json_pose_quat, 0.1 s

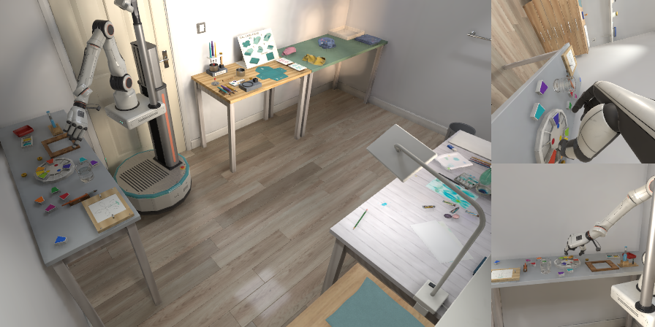R 560 254 137, 63 -12 -77, 27 96 6, 48, tips 22 19 176, 21 114 178, 9 62 106, -14 57 93, -30 56 85. Base. Camera 1028 1972 1196, -58 -51 -64, -66 75 0
{"arm": {"position": [0.560, 0.254, 0.137], "rotation": [0.339, 0.138, 0.931, -0.017], "gripper": 0.048, "thumb": [0.022, 0.019, 0.176], "index": [0.021, 0.114, 0.178], "middle": [0.009, 0.062, 0.106], "ring": [-0.014, 0.057, 0.093], "little": [-0.030, 0.056, 0.085]}, "base": [0.000, 0.000, 0.000]}

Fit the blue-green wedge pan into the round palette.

{"arm": {"position": [0.555, 0.271, 0.119], "rotation": [0.382, 0.089, 0.920, 0.007]}}
